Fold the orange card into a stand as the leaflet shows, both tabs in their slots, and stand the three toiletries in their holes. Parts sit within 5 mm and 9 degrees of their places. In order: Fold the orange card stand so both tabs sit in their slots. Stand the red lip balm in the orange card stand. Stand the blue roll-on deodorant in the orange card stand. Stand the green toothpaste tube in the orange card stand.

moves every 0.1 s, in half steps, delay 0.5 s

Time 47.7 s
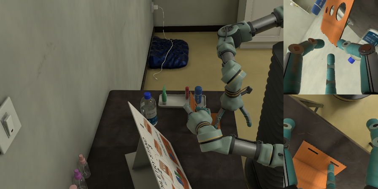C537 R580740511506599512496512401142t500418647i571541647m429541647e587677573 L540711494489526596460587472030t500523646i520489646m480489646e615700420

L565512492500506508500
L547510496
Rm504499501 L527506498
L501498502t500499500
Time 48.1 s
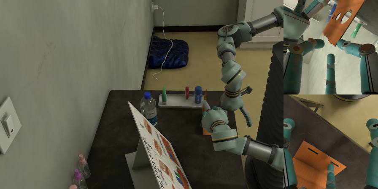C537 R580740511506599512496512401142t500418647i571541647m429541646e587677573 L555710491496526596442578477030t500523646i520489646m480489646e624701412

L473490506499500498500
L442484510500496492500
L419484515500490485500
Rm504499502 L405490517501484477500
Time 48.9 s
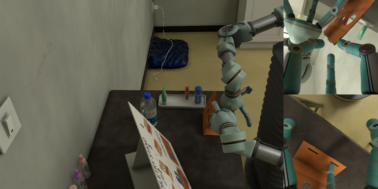C537 R580740511506599512497512401142t500418647i571541647m429541646e587677573 L556711491497526597442578477030t500523646i520489646m480489646e625701411

L458556480498486448500
L483572480499492442500
L500578485498494440500
L506568494498498448500
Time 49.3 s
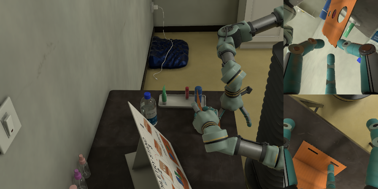C537 R580740511506599512497512401142t500418647i571541647m429541646e587677573 L539712493490525596463589473031t500524646i520489646m480489646e614699420

Rm505498501 L508548498496498461500
L504524501497500478500
hold
L503500501
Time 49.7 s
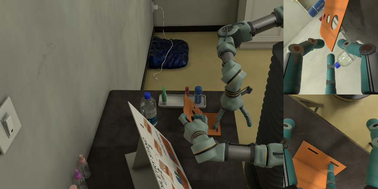C537 R580740511506599512497512401142t500418647i571541647m429541647e587677573 L534726489494529595501596471031t500524646i520489646m480489646e607698426

hold
hold
hold
hold
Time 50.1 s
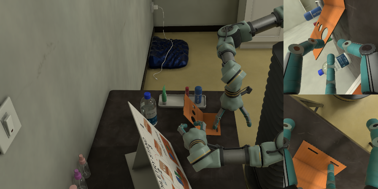C537 R579740511506599512497512401142t500418647i571541647m429541646e587677573 L534731489498531595514594470031t500524646i520489646m480489646e605697429

L505494503
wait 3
L503498510
L503496518
L505496528501500502500
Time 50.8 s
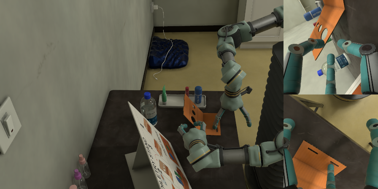C537 R579740511506599512497512401142t500418647i571541647m429541646e587677573 L535731489498531595513594469031t500524646i520489646m480489646e605697429

L506496534500500506500e502516512
L506496534499504517500e502516514
L506494527499510532500
Rm504498503 L502490514498516549500
L499488504498520561500
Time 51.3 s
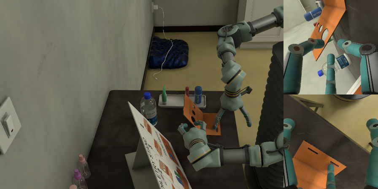C537 R579740511506599512497512401142t500418647i571541647m429541646e587677573 L535730490498531595513594469031t500524646i520489646m480489646e605698429

L498488501499522570500
Rm505498502 L499488498497524572500
L502490499497524572500
L504488501497524572500m500499500
